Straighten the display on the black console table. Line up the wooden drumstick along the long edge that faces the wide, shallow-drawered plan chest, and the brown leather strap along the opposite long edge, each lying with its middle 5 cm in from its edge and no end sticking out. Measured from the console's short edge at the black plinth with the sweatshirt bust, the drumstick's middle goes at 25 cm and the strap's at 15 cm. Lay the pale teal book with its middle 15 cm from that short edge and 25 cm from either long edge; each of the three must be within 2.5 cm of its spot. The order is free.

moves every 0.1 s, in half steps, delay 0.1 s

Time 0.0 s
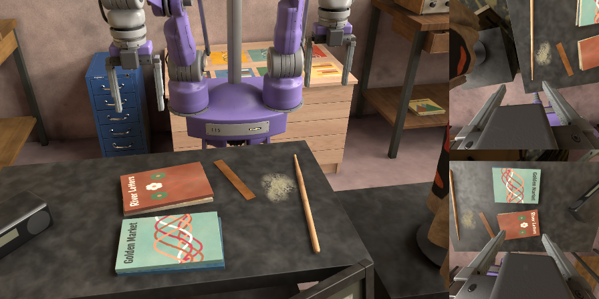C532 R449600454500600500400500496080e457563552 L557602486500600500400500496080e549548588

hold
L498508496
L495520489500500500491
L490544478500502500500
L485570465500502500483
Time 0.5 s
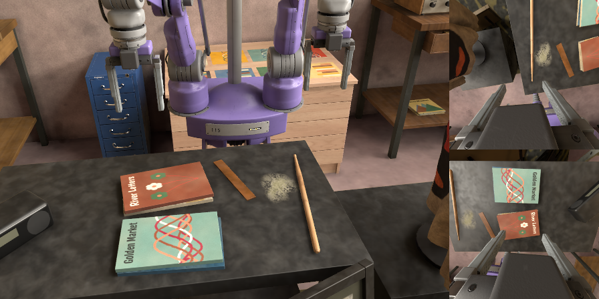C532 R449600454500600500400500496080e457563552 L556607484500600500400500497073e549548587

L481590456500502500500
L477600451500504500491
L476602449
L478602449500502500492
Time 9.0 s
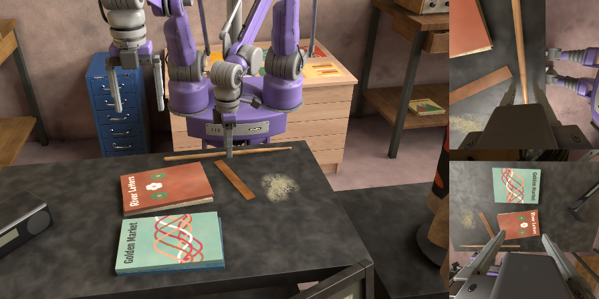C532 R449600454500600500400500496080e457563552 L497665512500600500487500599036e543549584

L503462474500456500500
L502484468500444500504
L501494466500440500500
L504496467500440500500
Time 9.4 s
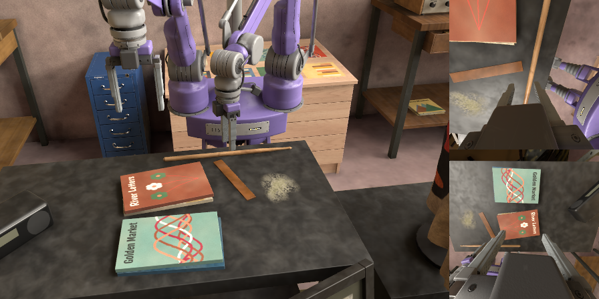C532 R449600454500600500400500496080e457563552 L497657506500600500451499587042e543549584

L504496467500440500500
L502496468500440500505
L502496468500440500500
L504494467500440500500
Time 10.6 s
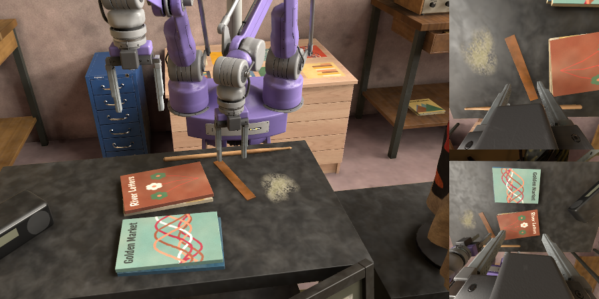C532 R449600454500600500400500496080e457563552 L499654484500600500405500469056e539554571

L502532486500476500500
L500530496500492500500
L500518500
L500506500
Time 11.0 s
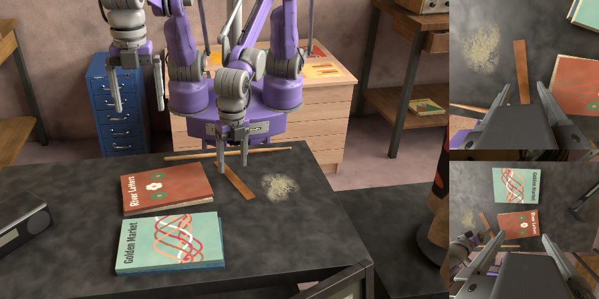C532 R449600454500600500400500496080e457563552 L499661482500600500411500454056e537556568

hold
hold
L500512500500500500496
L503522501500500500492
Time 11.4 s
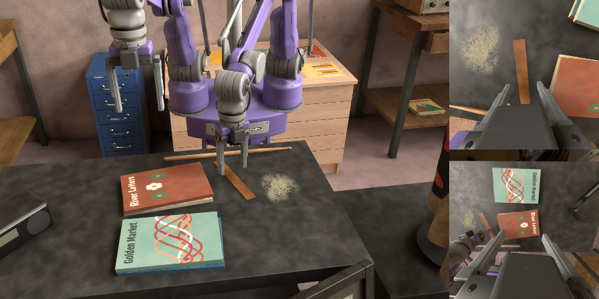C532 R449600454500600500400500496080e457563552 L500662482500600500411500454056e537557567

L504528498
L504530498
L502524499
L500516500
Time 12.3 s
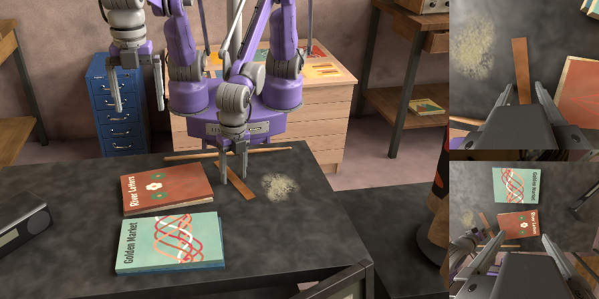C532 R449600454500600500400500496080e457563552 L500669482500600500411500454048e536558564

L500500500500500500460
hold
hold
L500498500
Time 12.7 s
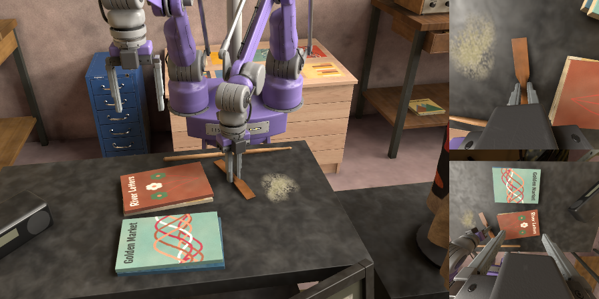C532 R449600454500600500400500496080e457563552 L500669482500600500411500454012e536558564

L500486500
L500474500
L500470500
L500472500
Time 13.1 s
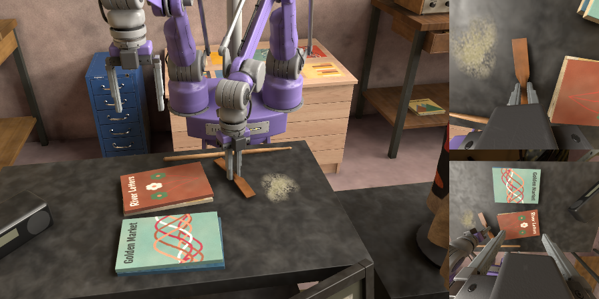C532 R449600454500600500400500496080e457563552 L500665482500600500411500454012e537557566

L500482500
hold
hold
L500500500
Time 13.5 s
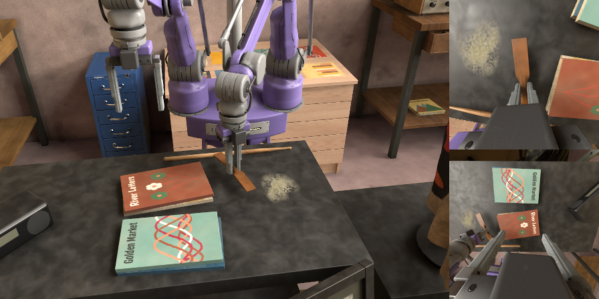C532 R449600454500600500400500496080e457563552 L500662482500600500411500454012e537557567

L501498497500498500500
L506496488498494501500
L513492476497488499500
L524488453496476500500
L533484431494464501500
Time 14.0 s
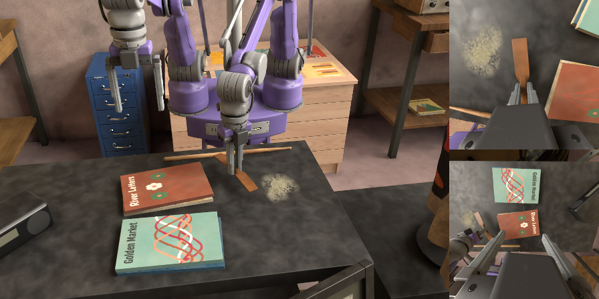C532 R449600454500600500400500496080e457563552 L501661479500600499413500450012e537557566

L544488415494454501500
L550494405492450502500
L550500401492450502500
L550502401492448502500
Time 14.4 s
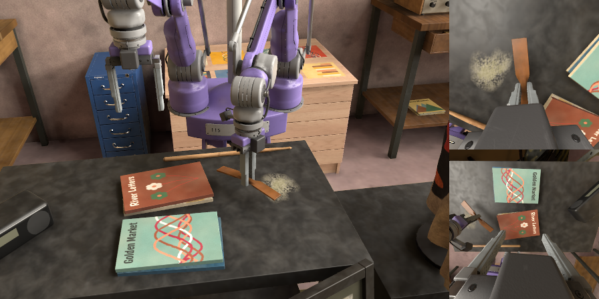C532 R449600454500600500400500496080e457563552 L512659458500600494438495422012e538564555

L550504401490448503500
L551504402488450503500
L551504402489450505500
L551504402491450504500
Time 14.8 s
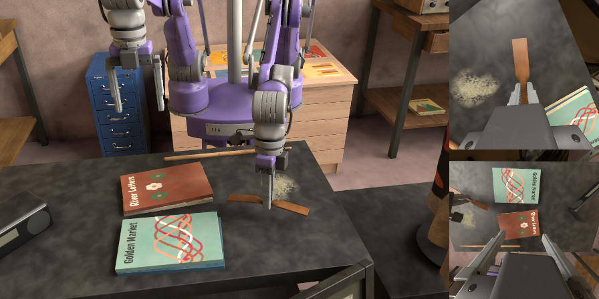C532 R449600454500600500400500496080e457563552 L523659437501599488473489404012e540576542

L547506404492450506500
L543510413490454507500
L531526439493470503500
L516538468496484502500
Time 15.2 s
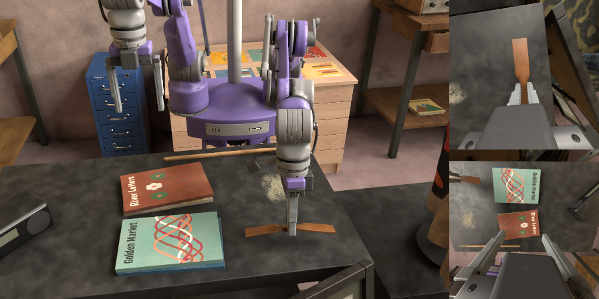C532 R449600454500600500400500496080e457563552 L533661417502599483508483402012e542593530

L506534488
L501522497
L500512500
hold
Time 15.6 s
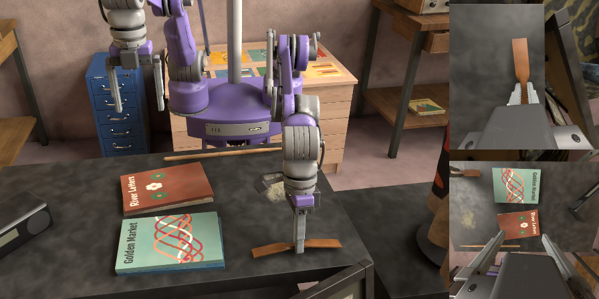C532 R449600454500600500400500496080e457563552 L534668414502598482513482402012e542596529

hold
hold
L498496501500500500530
L500494500
L500496500
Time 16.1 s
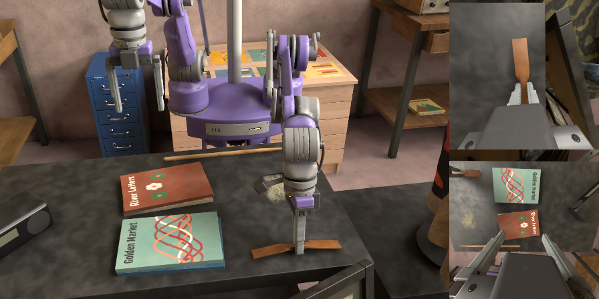C532 R449600454500600500400500496080e457563552 L534668414502598482512482402029e542596529

hold
hold
L500488500
L498472501500502500496
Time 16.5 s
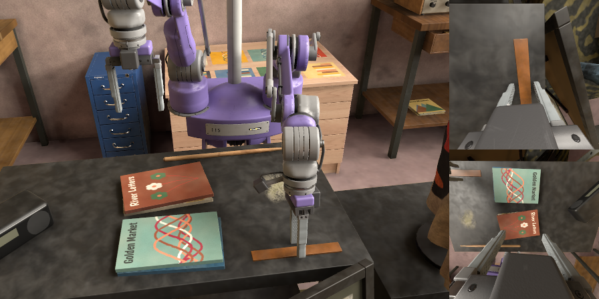C532 R449600454500600500400500496080e457563552 L534667414502598482512482402042e542596529

L488458503499514498500
R499502498500500500496 L476452505500528496492
R497510493 L464466508501542493500
R490522485498500501489 L456486510502550490494
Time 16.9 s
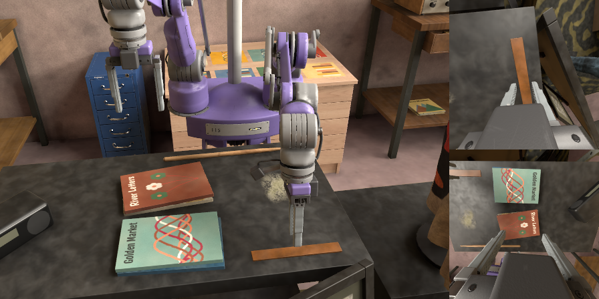C532 R449600454500600500400500496076e457563552 L531658415502598482497482402033e540594530

R484542470496498500500 L452494512501554488500
R477562458495498498486 L454496511502556490494
R471574449495498498500 L454496511502556490500
R468582442496496500485 L454496511502554490495
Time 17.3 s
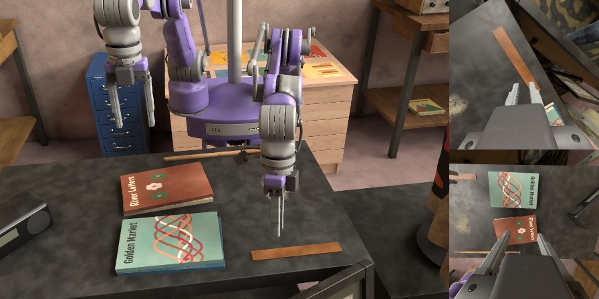C532 R445611447501600497400500495051e455566548 L521657418502598482456485411021e536593531

R467586440494496501500 L452496512500554491500
R467586440493498499485 L454496511500554491494
R468584442493498499500 L454496511502556490500
R467586440494498501486 L454496511502556490500
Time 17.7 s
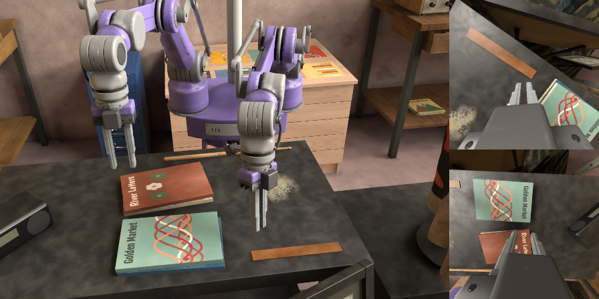C532 R439628435501600493400501493023e453573542 L512656420502598482427489433010e533591533

R469586440494498501500 L452496512502554490500
R468584442493496499491 L454496511502554490490
R471580449493498499500 L458502509500550491500
R479572461496498500500 L466510507501542493500
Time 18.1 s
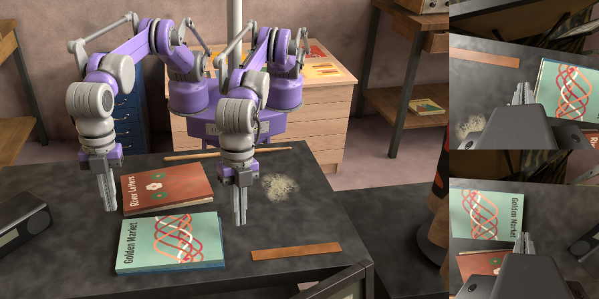C532 R431649421502599488400500490000e448589530 L500655423502598483404497474000e528592533

R490552478 L478520506501526497500
R497534493498500501500 L492524502
R500516500 L500516500500502500500
hold
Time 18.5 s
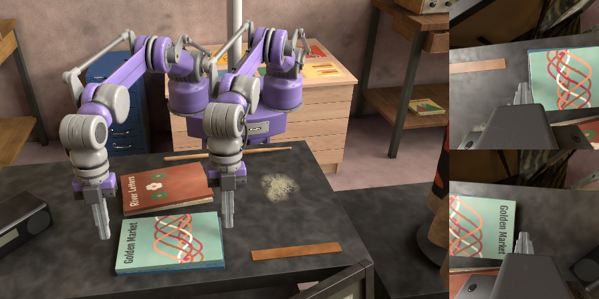C532 R429659417501599486401500490000e447593528 L496659423501598483401499490000e527593533

hold
hold
R506510499 L503512501
R511520499 L505522502500498500500
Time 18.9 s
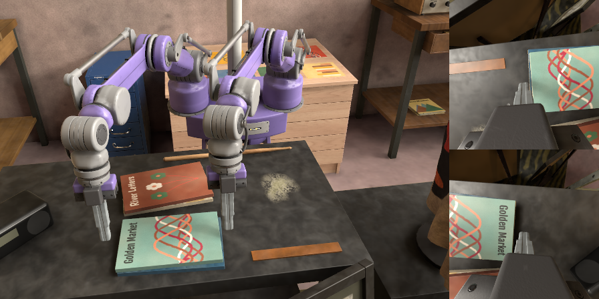C532 R429660417501599486401500490000e447593528 L496660424501598483401500490000e527593533

R509524500 L503524501
R505522502 L498522501
R505516502 L493516499
R509508500 L490508498
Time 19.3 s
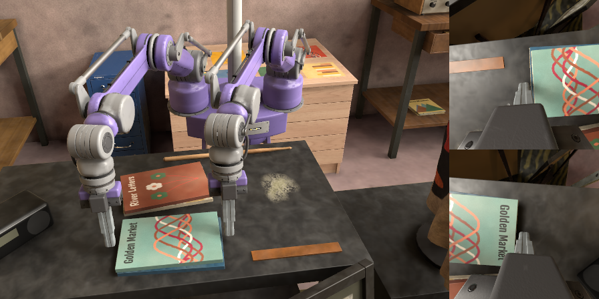C532 R431665417501599486401500490000e448593528 L496665424502598483401500489000e527593533

R512504501 L488504499
R514502502 L487502500
R514500502 L486500498
R514498502 L486496498
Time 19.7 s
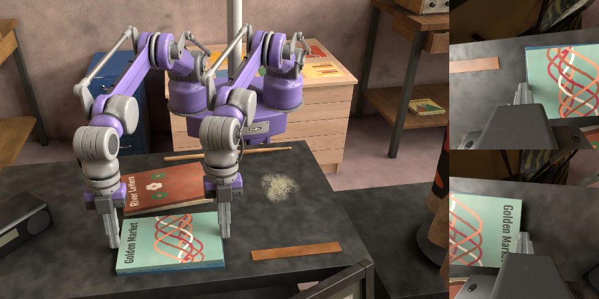C532 R433665417501599486401499490000e449592528 L494665423502599483401500489000e526595532

R515488499 L487488500
R515478499501498497500 L486480502
R514474502 L486474502
R514476502 L486474502
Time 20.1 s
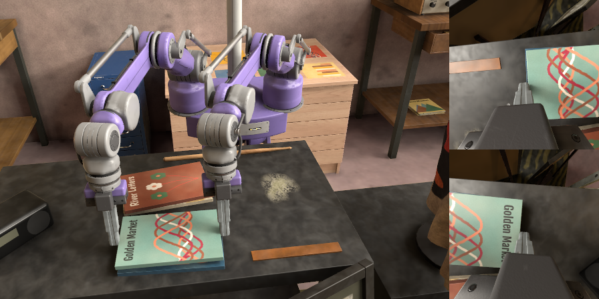C532 R433662417500599486401499490000e450591528 L494662423503599483401501488000e525596532

R513484500 L486484502
hold
R513498500 L487498500
hold
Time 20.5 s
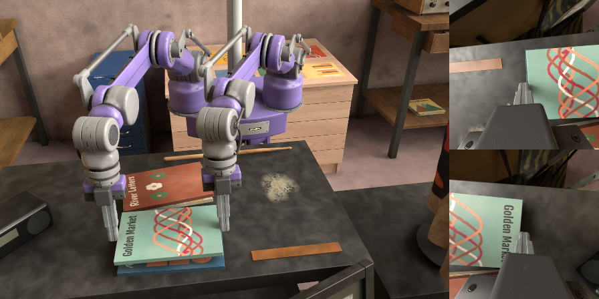C532 R433660417500599486401498490000e449591528 L494660423503599483401501488000e525596532

R516498501 L487498502
R523498507 L495498507
R533498513 L504496513
R550496525 L521496525
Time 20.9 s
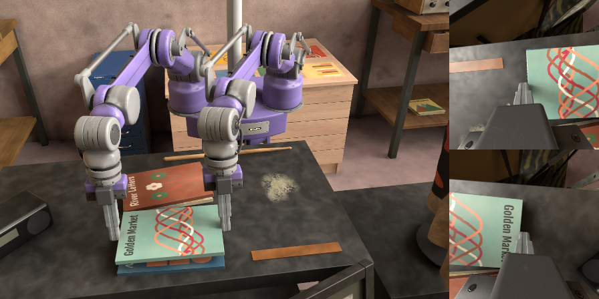C532 R434660418500599486401498490000e450590529 L495660424503599483401501488000e526595533

R566494535 L538496537
R579494544 L551496547
R589496551 L560496551
R592498553 L563498554
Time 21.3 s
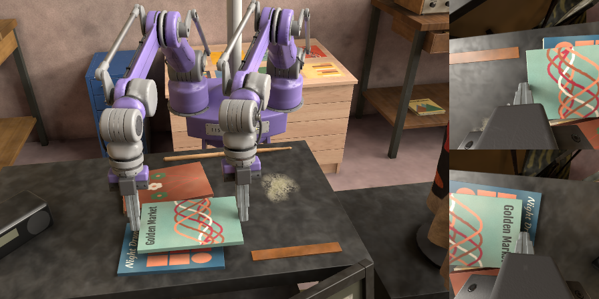C532 R448659427500599486401498490000e456576538 L509659433503598483401501488000e534577542

R592500553 L563498557
R590500554500496496500 L562498555
R590500554 L563500554499500503500
R592500553 L563500554
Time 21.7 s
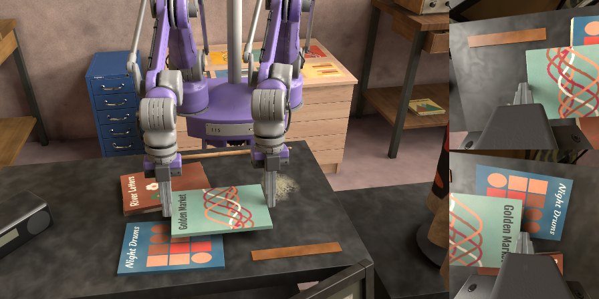C532 R463660437500599485401498489000e461569545 L523659444503598483401501488000e539568550

R592500553 L563500554502500504500
R590500554 L563500554
R590500554 L563500554500500504500
R590500554502498495500 L563500554
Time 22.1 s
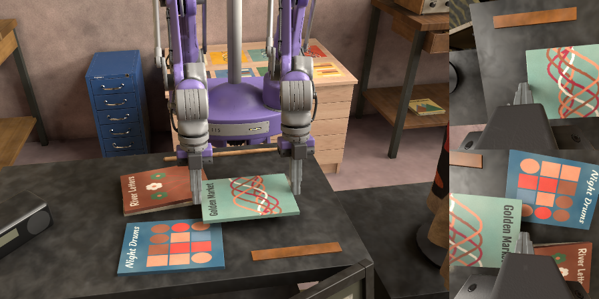C532 R481660449500599485401498489000e466562554 L542660457504598483401501487000e547558562

R589500553 L563502552
R583508549 L556508547
R571518541 L545518538
R547528524 L519528522
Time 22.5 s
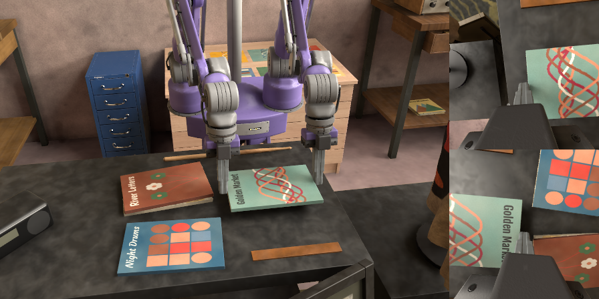C532 R496662459500599485401498489000e470559559 L557662467504598483401501487000e550555569

R525534510 L499532507
R515530504 L488528499
R514520502 L487520500
L487510502500500504500
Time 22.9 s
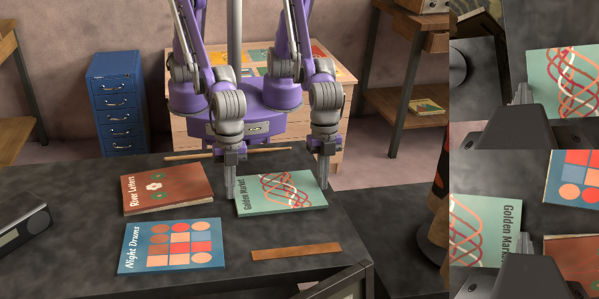C532 R498668460500599486401498488000e471560557 L558667468504598483401502487000e550556567

hold
hold
R504500500 L496500500
R496500500 L504500500
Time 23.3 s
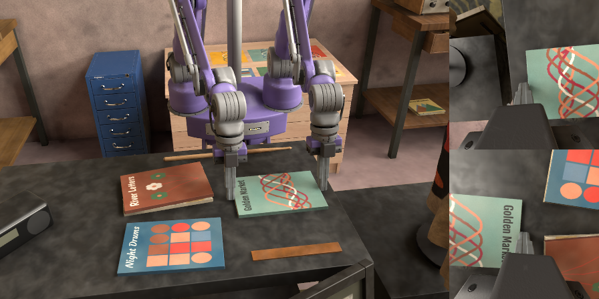C532 R498668460500599486401499488000e471560557 L558668468503598483401501487000e551556567

R488500499501498497500 L512498501
R486496498 L514496502
R491488500 L508488503
R496476502500500500510 L503476501500500500510
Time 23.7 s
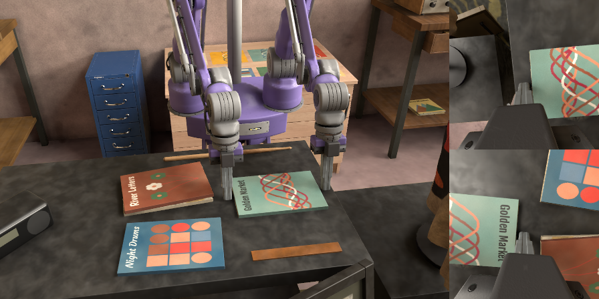C532 R495667460502599486401500487000e470560557 L561667468502599483401500487000e551556568

R495456504500500500509 L500456504500500500509
R494436510500500500540 L500438513500500500540
R483426528500500500532 L501428530500500500540
R474424543500500500540 L502424546500500500540
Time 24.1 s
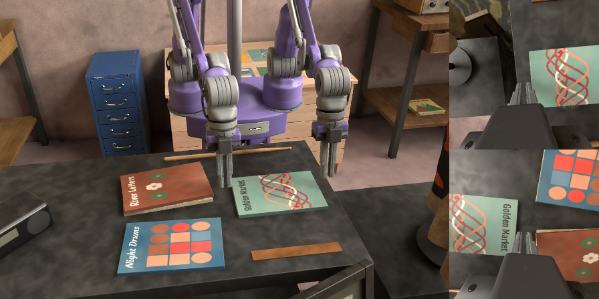C532 R493655463502599486401500487019e467555565 L561655471502599483401500487017e550552576

R471430547500500500540 L500430551500500500540
R473442542500500500540 L500442547500500500540
R481460529500500500532 L501460530500500500535
R490476516 L501476517
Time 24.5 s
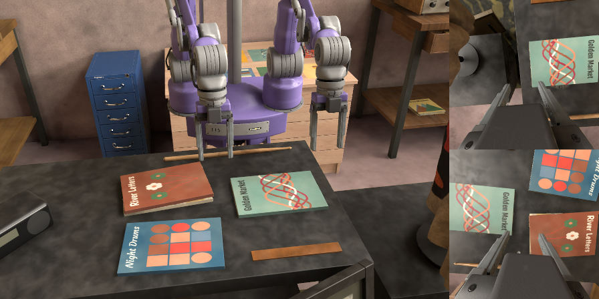C532 R488642472502599486401500487077e464550577 L561642481502599483401500487074e549548589

R496490506 L502490508
hold
hold
hold
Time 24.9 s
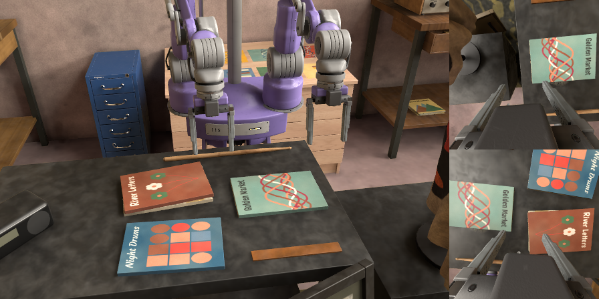C532 R487640473502599486401500487080e463550579 L561640482502599483401500487080e549548591

hold
hold
hold
hold
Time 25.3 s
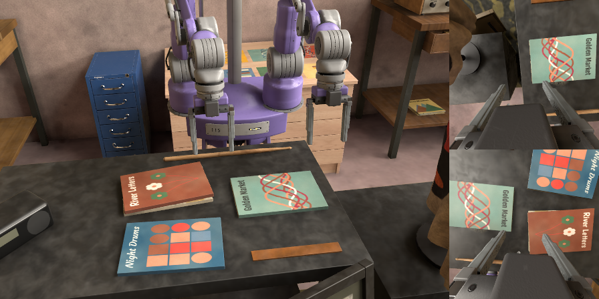C532 R487640473502599486401500487080e463550579 L561640482502599483401500487080e549548591

hold
hold
hold
hold
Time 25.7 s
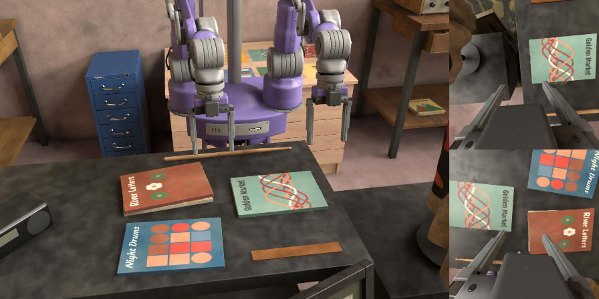C532 R487640473502599486401500487080e463550579 L561640482502599483401500487080e549548591

done
